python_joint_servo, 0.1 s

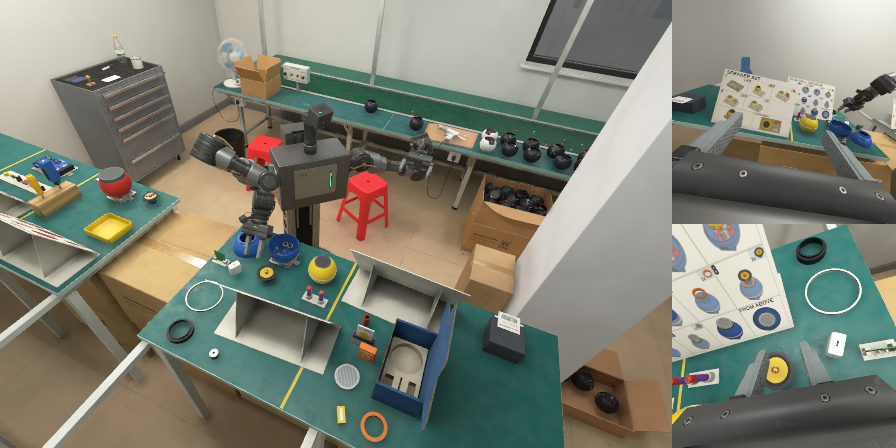R joints 153 34 -139 137 -74 -1 41, 471 -380 146, 49 -38 -78, -69 -72 -8, 43. L joints 7 67 65 135 -65 30 -70, 367 380 296, 69 -72 -7, -72 -69 -2, 110. Torso joints 636. Base. Camera 1381 -461 1140, -66 31 -68, 38 92 5
right.servo_j([2.678, 0.585, -2.420, 2.391, -1.290, -0.021, 0.712])
right.gripper.move(0.043)
left.servo_j([0.119, 1.173, 1.136, 2.357, -1.142, 0.517, -1.213])
left.gripper.move(0.110)
torso.move(0.636)
base.move(0.000, 0.000, 0.000)

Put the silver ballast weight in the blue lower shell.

right.servo_j([2.689, 0.894, -2.424, 2.318, -1.312, -0.138, 0.258])
right.gripper.move(0.045)
left.servo_j([0.120, 1.176, 1.135, 2.356, -1.140, 0.516, -1.211])
torso.move(0.635)
